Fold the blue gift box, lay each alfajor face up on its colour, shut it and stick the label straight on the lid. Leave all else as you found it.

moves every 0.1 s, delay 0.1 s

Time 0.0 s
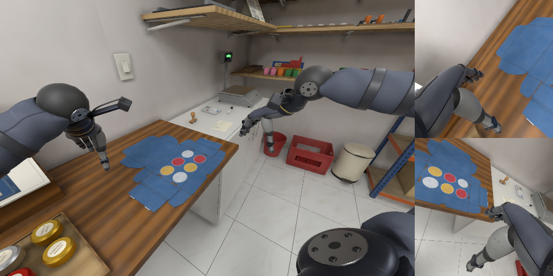C531 R541567358500600500442500582096t515488623i521606624m504606625r487607622l472604602e615520285 L423572345500600500558500418096t515512623i521394624m504394625r487393622l472396602e397553260 E465531

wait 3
Re500497500 Le499499500
Re500494500 Le499498499
Re500493500 Le499497499
Re501493501 L500501500e498497499
R500501500e501491501 Le498496499
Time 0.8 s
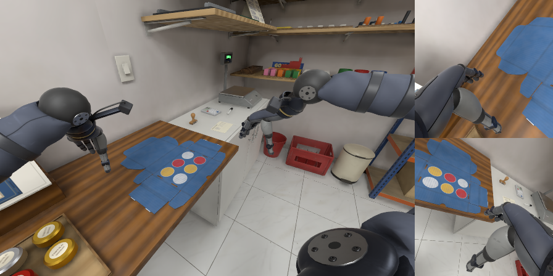C531 R541569358500600500442500582096t515488623i521606624m504606625r487607622l472604602e615520285 L423575345500600500558500418096t515512623i521394624m504394625r487393622l472396602e396555260 E465531

Re500489501 Le498495498
Re500488501 L500501499e498495498
Re500487501 Le498495498
Re500485502 Le498494498
Re500484502 Le498493498
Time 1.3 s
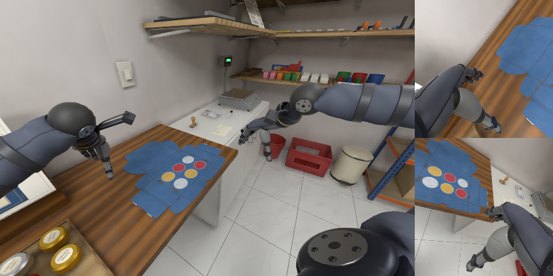C531 R541577358500600500442500582096t515488623i521606624m504606625r487607622l472604602e615522286 L423582345500600500558500418096t515512623i521394624m504394625r487393622l472396602e395559260 E465531

Re500483503 Le498492498
Re499482503 Le498492498
Re499482504 Le499492498
Re499482505 Le499491498
Re499481505 Le499491497
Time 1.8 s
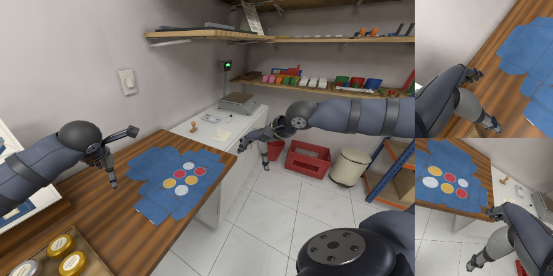C531 R541587358500600500442500582096t515488623i521606624m504606625r487607622l472604602e615522287 L423592345500600500558500418096t515512623i521394624m504394625r487393622l472396602e395565258 E465531

Re499482506 Le499491498
Re499482507 Le499491498
Re499482507 Le500490497
Re499483508 Le500490497
Re499484508 Le500490497
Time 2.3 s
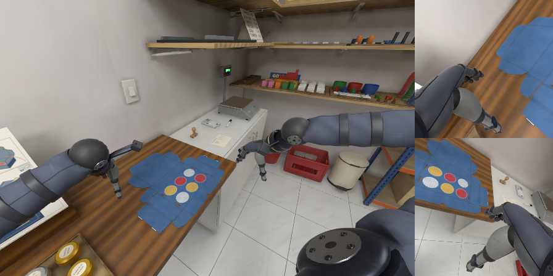C531 R541598358500600500442500582096t515488623i521606624m504606625r487607622l472604602e614524291 L423603345500600500558500418096t515512623i521394624m504394625r487393622l472396602e394571257 E465531

Re500486508 Le500490497
Re500488509 Le500491498
Re500488508 Le501490498
Re501490508 Le501490498
Re501491508 Le501490498
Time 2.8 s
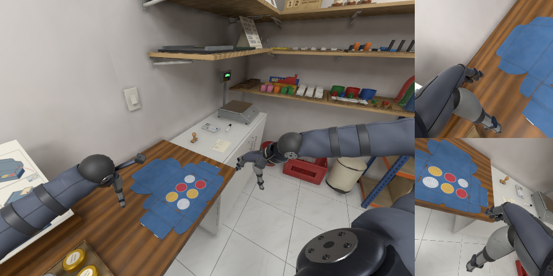C531 R541610358500600500442500582096t515488623i521606624m504606625r487607622l472604602e614527296 L423615345500600500558500418096t515512623i521394624m504394625r487393622l472396602e394576256 E465531

Re501492508 Le501490498
Re501492508 Le501490498
Re501493508 Le502490498
Re501493508 Le502490498
Re501493507 Le502489498
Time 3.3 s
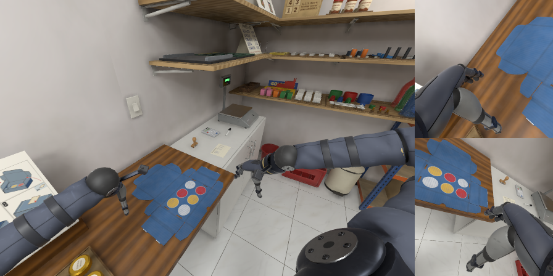C531 R541620358500600500442500582096t515488623i521606624m504606625r487607622l472604602e615533300 L423625345500600500558500418096t515512623i521394624m504394625r487393622l472396602e395582255 E465531

Re501493507 Le502490498
Re500493507 Le503490498
Re500493507 Le503489498
R500499500e500494506 Le502490498
Re500495504 Le502492499
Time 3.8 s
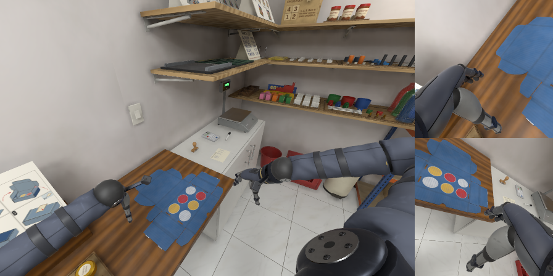C531 R541631358500600500442500582096t515488623i521606624m504606625r487607622l472604602e615541304 L423636345500600500558500418096t515512623i521394624m504394625r487393622l472396602e396587254 E465531

Re500496503 L500499500e502494499
Re500496503 Le501495499
R500499500e499496502 Le501495499
Re500497502 Le501496499
hold
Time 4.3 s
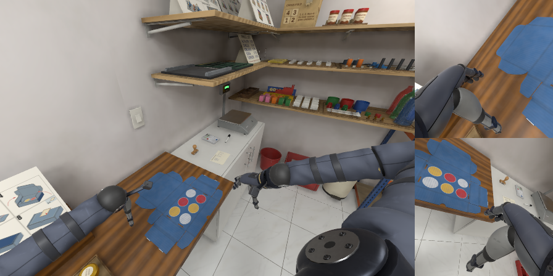C531 R541636358500600500442500582096t515488623i521606624m504606625r487607622l472604602e614544306 L423641345500600500558500418096t515512623i521394624m504394625r487393622l472396602e397589253 E465531

hold
R500499499
hold
hold
hold
Lt509495502i500496498m500499500
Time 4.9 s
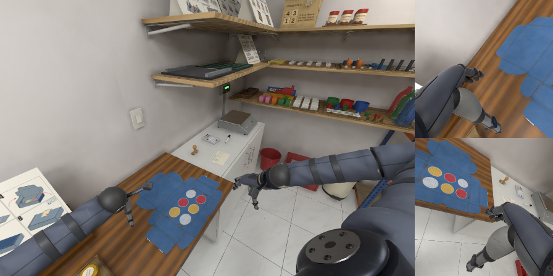C531 R541636358500600500442500582096t515488623i521606624m504606625r487607622l472604602e614544306 L423642345500600500558500418096t515512623i521394624m504394625r487393622l472396602e398589253 E465531

Lt540471500i502488494m500489498r500496499l500499500
Lt558440485i504472483m500473493r498485494l497496497
Lt545418464i505465474m500466486r497477489l493488491
Lt503416454i504473477m500473485r496475484l490483485
Lt481443466i502488488m500486489l492487488
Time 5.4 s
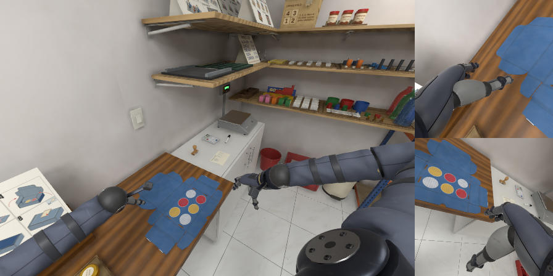C531 R541636358500600500442500582096t515488623i521606624m504606625r487607622l472604602e614544306 L423642345500600500558500418050t578424591i526362603m504357612r484369610l465385595e398589253 E465531

Lt479472483i501495494m501490491r498490492l495494493
Lt489492496m501493493r499492493l497497496
Lt495498500r499494494l499499499
Rt509505502i500504498m500501500 Lt497499500l499497497
Rt540530500i501512494m500511498r500505499l500501499 Ll500499499
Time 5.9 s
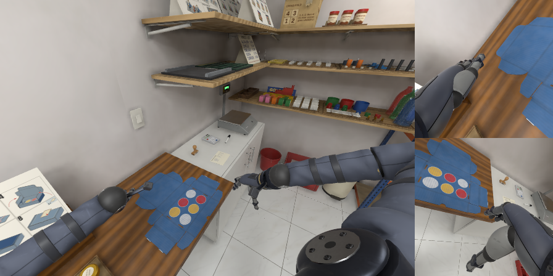C531 R541636358500600500442500582096t517489624i521606624m504607625r487607622l472604602e614544306 L423642345500600500558500418028t556397575i526360601m505347602r482356598l461380589e398589253 E465531

Rt558560485i504528483m500526493r498515494l497504497
Rt545582464i505535474m500534486r497523488l493512491 Ll500500499
Rt503584454i504527477m501527485r496525484l490517485
Rt482557466i502512487m501515489r497516489l491515485 Ll500501500
Rm500510491r498512490 Ll499496495
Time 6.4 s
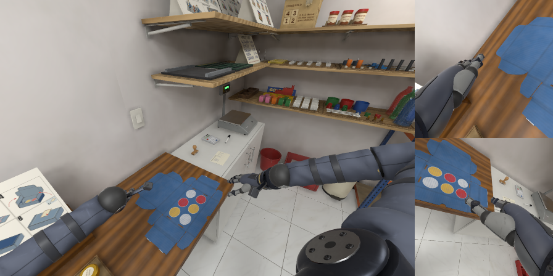C531 R541636358500600500442500582033t568596578i526640601m505646609r483637606l463618592e614544306 L423642345500600500558500418028t555396574i526360601m505347602r482355598l461382591e398589253 E465531

Rt489508497i501503496m500507493r499508492
Rt494503499 L500500499
R499501497500496500500 L501500493500503500500
R499503492500490500500t500500499 L503500484500506500500
R497505486500482500500t499500500 L504501471499511500500
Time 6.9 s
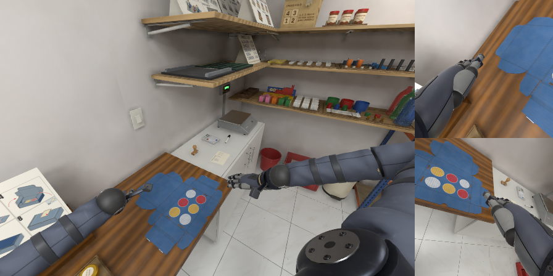C531 R540637357500600500439500579028t555604574i526640601m504653602r482645598l461620589e614544306 L423642342500600500555500417028t555396574i526360601m505347602r482355598l461379588e397589252 E465531

R494507481500475500500 L506501459499515500500e476498469
R494508482500474500500 L506501458499516500500
R494506488500480500500 L505501468499513500500
R494505492500485500500e489491512 L504502477498510500500
R495504494500486500500e492495509 L503501481498508499500
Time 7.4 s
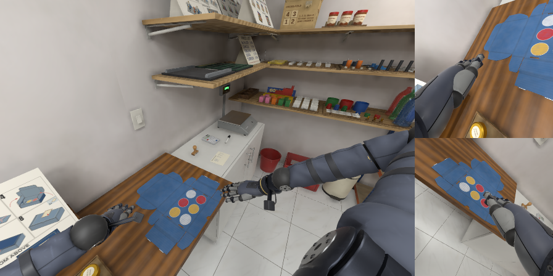C531 R538641350500600500413500549028t555604574i526640601m505653602r482645598l461620589e610538311 L427643325499600499533499406028t555396574i526360601m505347602r482355598l461379588e386589238 E465531

R496504494500486500500e498504504 L503501481499508499500
R494504493500486500500e504514500 L503501479499509500500
R488506489500479501500 L504501468499513500500
R480509486500469501500 L506501455499519500500
R473510484500464500500 L507502449498523500500e482487458
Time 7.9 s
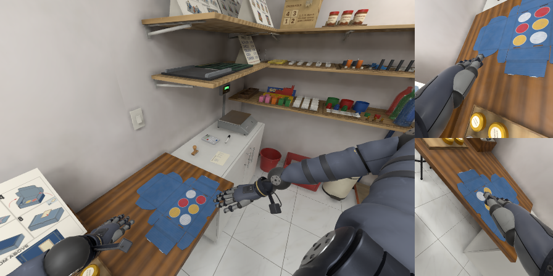C531 R532644344500600500401500511028t555604574i526641601m505653602r482645598l461620588e611549313 L429644307498600497509497400028t555396574i526360601m505347602r482355598l461379588e379587223 E465531

R471510486500465500500 L506502449498524500500
R475508490500472500500 L506502451498524500500
R481505493500480500500 L507503453497525499500
R490503495500489500500 L507502455497525499500
L508502457498524500500
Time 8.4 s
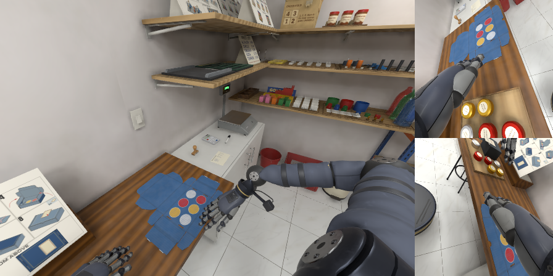C531 R520648339500600500406500466028t555604574i526641601m505653602r482645598l461621588e607569318 L433645281496600495464494407028t555396574i526360601m505347602r482355598l460379588e373579202 E465531

R500500500 L508502460498523500500
R500500500 L508502464498522500500e497485481
L506502473498517500500
L504501482499512500500
L502501490499507499500
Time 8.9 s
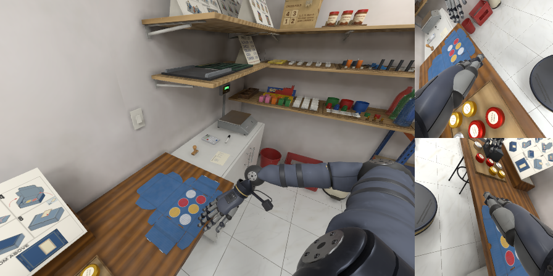C531 R520648339500600500406500466028t555604574i526641601m505653602r482645598l461621588e607569318 L436646264494600494434492425028t555396574i526360601m505347602r482355598l460379588e372573192 E465531

hold
L500500500
hold
hold
B500500497
B500500490
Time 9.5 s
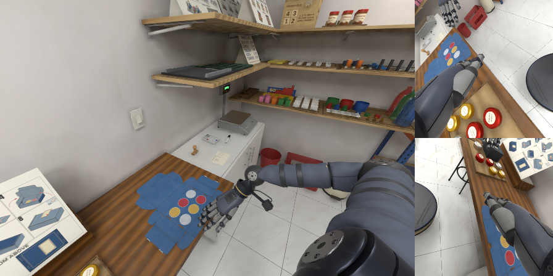C531 R520648339500600500406500466028t555604574i526641601m505653602r482645598l460621588e607569318 L436646263495600494432492427028t555396574i526360601m505347602r482355598l460379588e372573192 E465531

B500500481
B500500472
R501500500 B500500464
L501500501 B500500456
R501500500 B500500448
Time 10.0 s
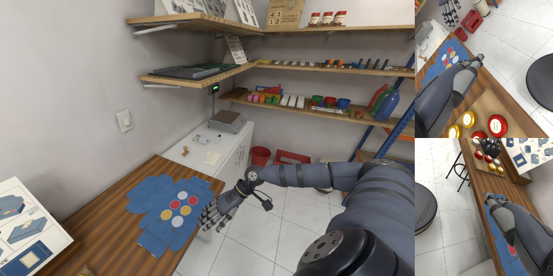C531 R520648339500600500406500466028t555604574i526641600m505653602r482645598l460621588e609569316 L436646263495600494432492427028t555396574i526360601m505347602r482355598l460379588e371573194 E465531

R501500500 B500500441
B500500435
R501500500 B500500431
B500500426
B500500423
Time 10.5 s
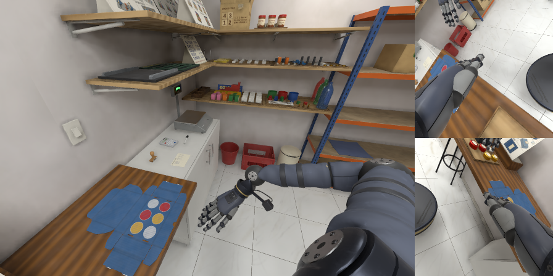C531 R520648339500600500406500466028t555604574i526641600m505653602r482645598l460621588e607569318 L437646263495600494432492427028t555396574i526360601m505347602r482355598l460379588e372573192 E465531

B500500420
Rl500502498 B500500418
B500500417
Rl500500499 B500500418
Rl500501499 B500500420
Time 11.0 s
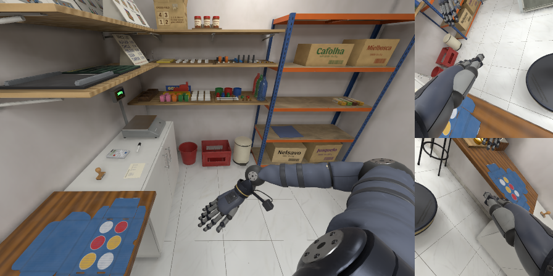C531 R520648339500600500406500466028t555604574i526641600m505653602r482645598l460623586e607569318 L437646263495600494432492427028t555396574i526360601m505347602r482355598l460379588e372573192 E465531

Rl500500499 B500500422
B500500425
B500500429
B500500435
B500500441
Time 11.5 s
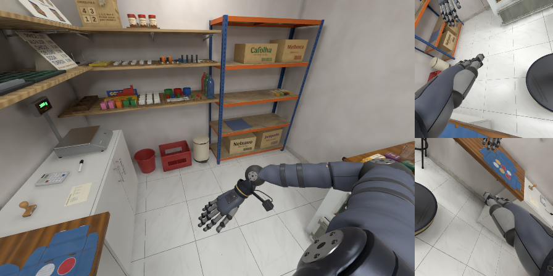C531 R520648339500600500406500466028t555604574i527641600m505653602r482645598l460622585e609569315 L436646263495600494432492427028t555396574i526360601m505347602r482355598l460379588e371573195 E465531

B500500447
B500500454
B500500462
B500500471
B500500480
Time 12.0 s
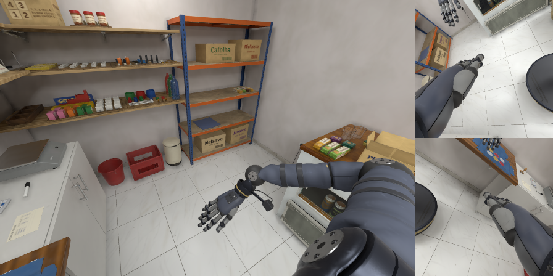C531 R520648339500600500406500466028t555604574i527641600m505653602r482645598l460622585e607569318 L436646263494600494432492427028t555396574i526360601m505347602r482355598l460379588e371573192 E465531

R499500500 B500500488
R498500500 L499500499 B502500496
B508500500
B519500501
B531500501
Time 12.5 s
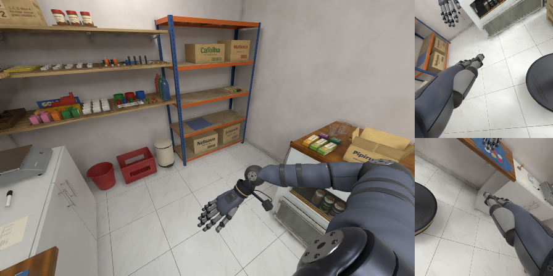C531 R520648339499600500406500466028t555604574i527641600m505653602r482645598l460622585e606569319 L436646263494600494432492427028t555396574i526360601m505347602r482355598l460379588e371573192 E465531

B541500501
B549500500
B556500500
B562500500
B565500501
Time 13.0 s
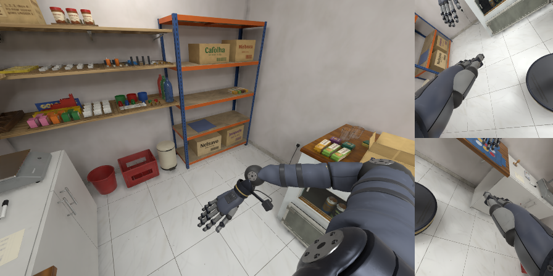C531 R520648339500600500406500466028t555604574i527641600m505653602r482645598l460622585e607569318 L436646263495600494432492427028t555396574i526360601m505347602r482355598l460379588e372573192 E465531

B566500501
B565500500
B563500500
B557500500
R501499498 B550500500
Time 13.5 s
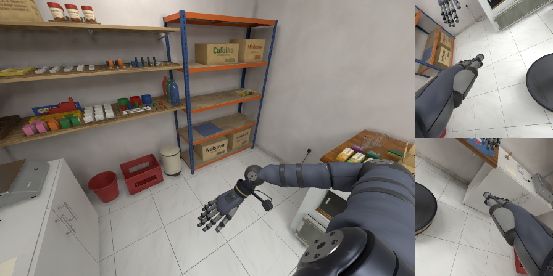C531 R520648339500600500406500466028t555604574i527641600m505653602r482645598l460622585e607569317 L437646263495600494432492427028t555396574i526360601m505347602r482355598l460379588e372573191 E465531

B542500500
B532500500
B521500500
B510500500
B502500503
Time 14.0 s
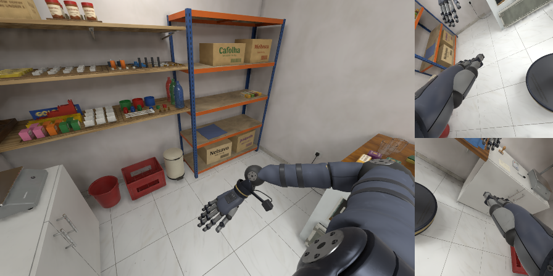C531 R520648338500600500406500466028t555604574i527641600m505653602r482645598l460622585e607569317 L437646263495600493432492427028t555396574i526360601m505347602r482355598l460379588e372573191 E465531

B499500509
B499500516
B500500523
B500500531
R498500501 L499500500 B500500538
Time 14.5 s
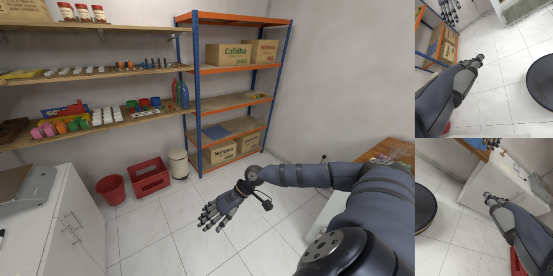C531 R520648339500600500406500466028t555604574i527641600m505653602r482645598l460622585e605569319 L436646263494600494432492427028t555396574i526360601m505347602r482355598l460379588e372573190 E465531

B500500543
B500500549
L500500499 B500500555
R499500500500499500500i500502497 B500500561
B500500565
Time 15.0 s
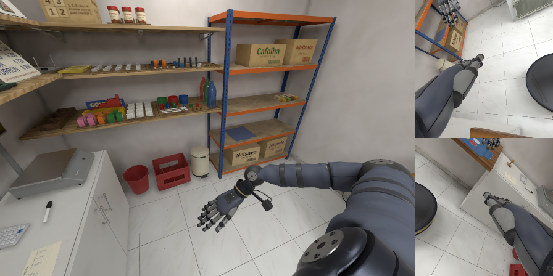C531 R520648339500600500406500466029t555604574i527641600m505653602r482645598l460622585e606569318 L436646263494600494432492427028t555396574i526360601m505347602r482355598l460379588e371573192 E465531

B500500570
B500500573
B500500577
L500500499 B500500579
B500500582
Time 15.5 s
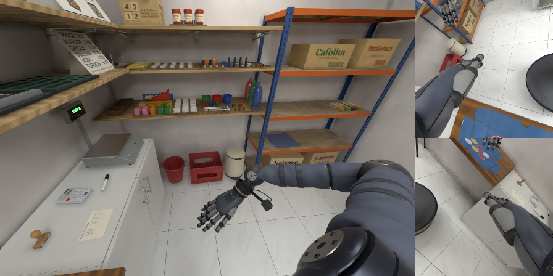C531 R520648339500600500406500465028t555604574i526641600m505653602r482645598l460622585e606570318 L436646263495600494432492427028t555396574i526360601m505347602r482355598l460379588e372573191 E465531

R499500500 B500500583
B500500584
B500500584
B500500584
B500500583
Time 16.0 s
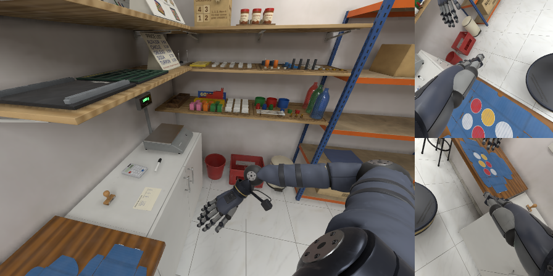C531 R519648339500600500406500465028t555604574i526641600m505653602r482645598l460622585e606570318 L436646263495600494432492427028t555396574i526360601m505347602r482355598l460379588e372573191 E465531

B500500582
B500500580
B500500576
B500500572
B500500569
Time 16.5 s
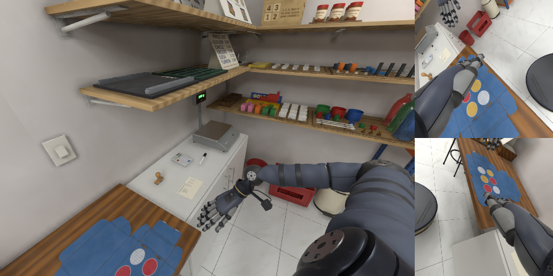C531 R519648339500600500406500465028t555604574i526641600m505653602r482645598l460622585e604570321 L436646263495600494432492427028t555396574i526360601m505347602r482355598l460379588e373573188 E465531

R501500500 B500500565
B500500559
B500500554
B500500548
R501500500 B500500542
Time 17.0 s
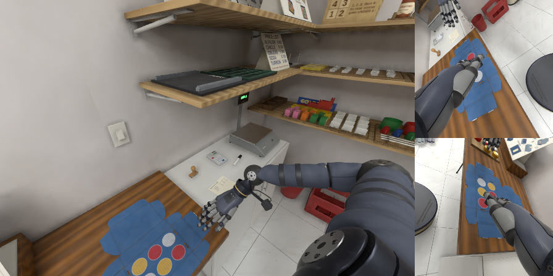C531 R520648339500600500406500465028t555604574i526641600m505653602r482645598l460622585e605570320 L436646263495600494432492427028t555396574i526360601m505347602r482355598l460379588e372573189 E465531

B500500535
B500500529
R501500500 B500500522
B500500514
R501500499 L501500501 B500500507
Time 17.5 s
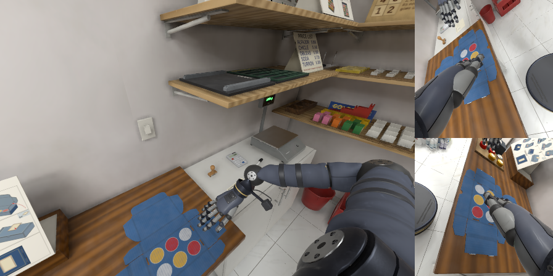C531 R520648339500600500406500465028t555604574i526641600m505653602r482645598l460622585e607570318 L436646263495600494432492427028t555396574i526360601m505347602r482355598l460379588e372573191 E465531

hold
R501500500
hold
hold
hold
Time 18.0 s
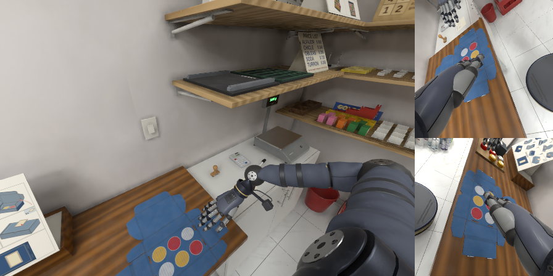C531 R520648339500600500406500465028t555604574i526641600m505653602r482645598l460622585e607569318 L436646263495600494432492427028t555396574i526360601m505347602r482355598l460379588e372573192 E465531

E510506
E534521
E568541
E598560
E616571
E617572
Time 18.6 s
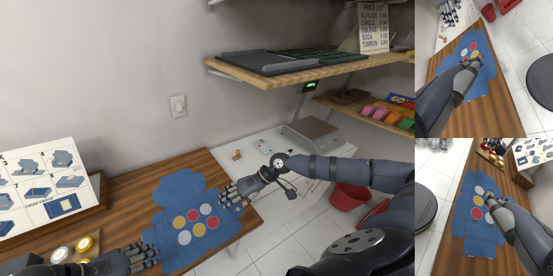C539 R545645333500600500401500488028t555604574i526641600m505653602r482645598l460622585e624566293 L446643278493600495417492444028t555396574i526360601m505347602r482355598l460379588e367570224 E478539

E600561
E568542
hold
hold
hold
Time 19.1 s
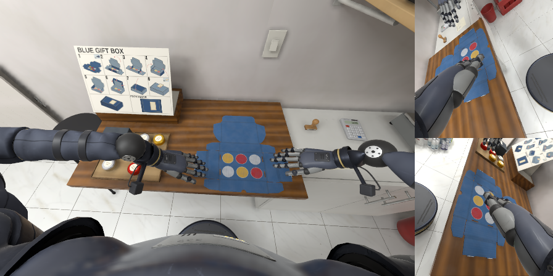C557 R589639304500600500407500536028t555604574i526641600m505653602r482645598l460622585e640561231 L476637302492600499401492490028t555396574i526360601m505347602r482355598l460379588e380564292 E506557

hold
hold
hold
R503506505 L505504502
R507515511 L512509506
R513526519500499500500 L522516511500499500500
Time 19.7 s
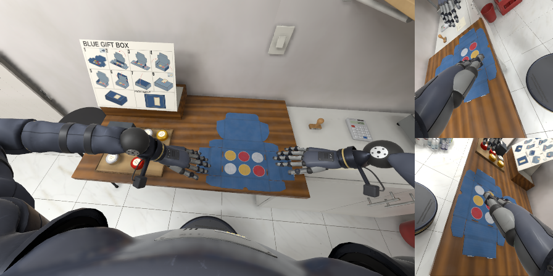C557 R590640304500600500407500537028t555604574i526641600m505653602r482645598l460622585e640562230 L477638303492600499401492491028t555396574i526360601m505347602r482355598l460379588e381565294 E507557

R518535526 L530523515
R519539529500499500500 L535528517500499500500
R518538527 L536531517
R513529520500499499500 L533532515501499500500
R508519512 L528530513501499500500
